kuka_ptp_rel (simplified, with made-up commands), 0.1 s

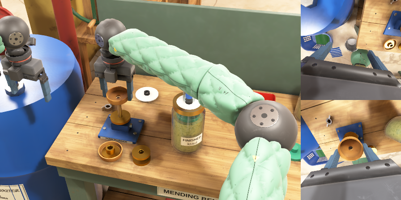R joints 110 5 -98 73 -69 89 -120, 822 198 975, 0 0 -100, 11 -99 0, 70. L joints 122 65 -106 105 106 -99 39, 714 436 999, 0 0 -100, 0 -100 0, 110. Torso joints 449. Camera 34 -240 1687, 71 30 -64, 36 -93 -3

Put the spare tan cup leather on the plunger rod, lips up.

R: PTP_REL {A1 -0.36, A2 0.06, A3 -0.14, A4 0.25, A5 -0.30, A6 -0.34, A7 0.14}
R: GRIP(67.4)
